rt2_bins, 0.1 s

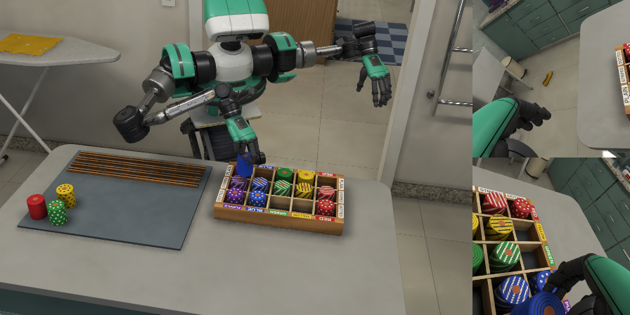R 477 -93 164, 0 0 -100, 96 27 0, 45, tips 15 15 124, 24 75 125, 6 75 125, -10 43 56, -22 42 51. L 443 363 293, 0 0 -100, -100 0 0, 96, tips 15 12 123, 21 -106 124, 4 -106 125, -13 -107 122, -28 -104 102. Base. Camera 1731 -615 1057, -78 30 -55, 35 94 2

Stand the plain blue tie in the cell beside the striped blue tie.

0 122 145 125 128 128 128 173 128 128 128 128 128 128 128 128 128 128 128 128 128 128 128 128 128 128 128 128 128 0 128 128 128 128 128 128 128 128 128 128 128 128 128 128 128 128 128 128
